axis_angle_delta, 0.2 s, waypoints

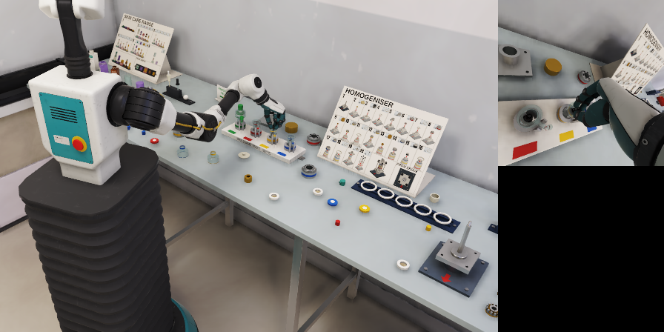R 655 -376 99, 0 0 -100, 57 -82 0, 4, tips 15 36 125, 24 54 125, 6 55 126, -10 41 60, -22 40 55. Base. Camera -993 -837 1017, 79 27 -55, 34 -94 2

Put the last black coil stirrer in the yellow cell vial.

position: 0.0 0.0 -0.1; gripper: 0.0; thumb: -0.1 0.4 -0.1; index: 0.0 -0.2 -0.1; middle: 0.0 -0.4 -0.2; ring: 0.0 0.0 0.0; little: 0.0 0.0 0.1
base: 0.0 0.0 0.0
